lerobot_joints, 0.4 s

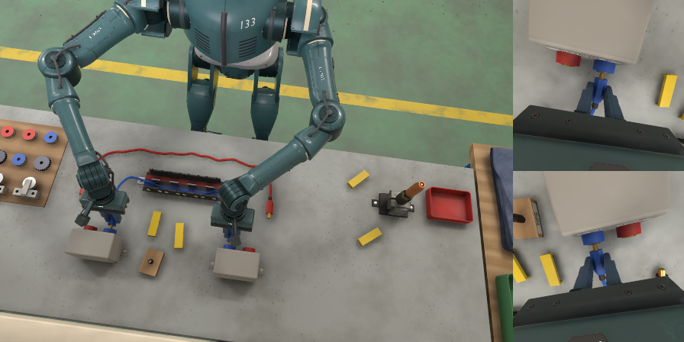R joints 92 36 -102 70 -93 69 -145, 620 -255 870, 24 -1 -97, 1 -100 2, 20. L joints 88 16 -96 64 -99 74 -132, 619 90 871, 25 -1 -97, -2 -100 0, 20. Torso joints 340. Base. Camera 842 140 1919, -38 0 -93, -13 99 5
{"right_j1.pos": 92.0, "right_j2.pos": 36.3, "right_j3.pos": -102.2, "right_j4.pos": 70.0, "right_j5.pos": -93.4, "right_j6.pos": 69.0, "right_j7.pos": -145.4, "right_grip.pos": 18, "left_j1.pos": 88.5, "left_j2.pos": 16.4, "left_j3.pos": -96.1, "left_j4.pos": 64.0, "left_j5.pos": -99.1, "left_j6.pos": 73.8, "left_j7.pos": -131.5, "left_grip.pos": 18, "t1.pos": 340.1, "forward.pos": 0.0, "left.pos": 0.0, "turn_left.pos": 0.0}

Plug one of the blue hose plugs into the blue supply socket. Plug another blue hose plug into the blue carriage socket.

{"right_j1.pos": 91.2, "right_j2.pos": 33.5, "right_j3.pos": -101.6, "right_j4.pos": 64.1, "right_j5.pos": -92.5, "right_j6.pos": 68.7, "right_j7.pos": -148.4, "right_grip.pos": 0, "left_j1.pos": 88.0, "left_j2.pos": 13.7, "left_j3.pos": -95.7, "left_j4.pos": 57.6, "left_j5.pos": -98.6, "left_j6.pos": 73.2, "left_j7.pos": -135.0, "left_grip.pos": 0, "t1.pos": 340.1, "forward.pos": 0.0, "left.pos": -0.1, "turn_left.pos": 0.0}
